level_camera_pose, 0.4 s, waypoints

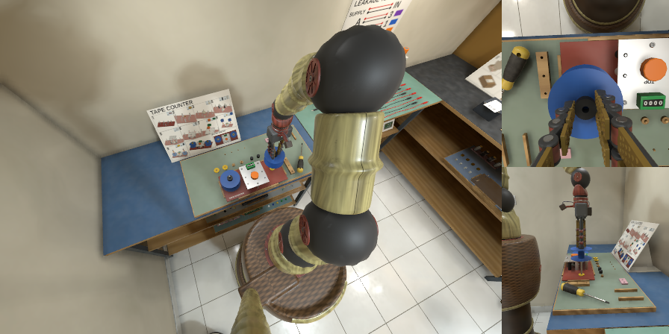R 116 745 497, 1 100 0, -92 1 -38, 25. Camera 1728, 0 87 49, 100 0 0
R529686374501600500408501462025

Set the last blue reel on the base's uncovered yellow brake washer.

R529692374500600500408500462000
